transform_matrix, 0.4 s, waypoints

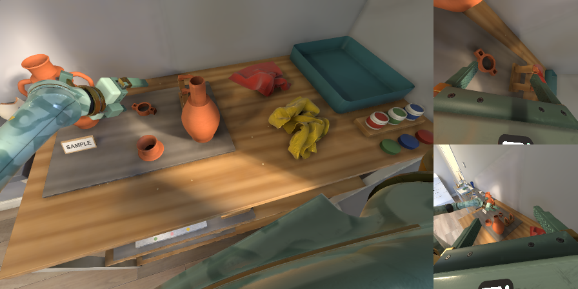R 303 -423 510, 76 59 -26, 64 -76 13, 110. L 650 5 107, 53 -62 -58, -16 -75 65, 110. Base. Camera 158 -32 489, 49 -25 -84, -45 -89 0
right matrix: 0.122 0.637 0.761 0.303 0.268 -0.759 0.593 -0.423 0.956 0.132 -0.264 0.510; gripper: 0.110
left matrix: 0.834 -0.158 0.529 0.650 0.250 -0.746 -0.617 0.005 0.492 0.647 -0.582 0.107; gripper: 0.110
base: 0.000 0.000 0.000

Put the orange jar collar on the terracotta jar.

left matrix: 0.632 -0.524 0.571 0.664 -0.137 -0.801 -0.582 0.002 0.762 0.290 -0.579 0.093
